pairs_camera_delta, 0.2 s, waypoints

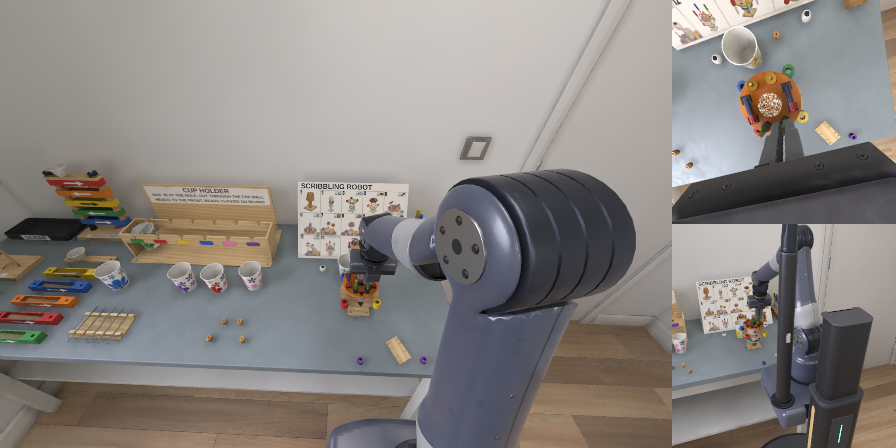R 91 153 703, 1 62 79, 100 2 -3, 6. Base. Camera 1528, 0 -76 -65

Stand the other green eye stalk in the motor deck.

position x=-1 y=+2 z=+1 rotation rx=-0.2 ry=+0.3 rz=-0.3 grip=-6 | base forward=+1 left=+0 turn_left=+0.0
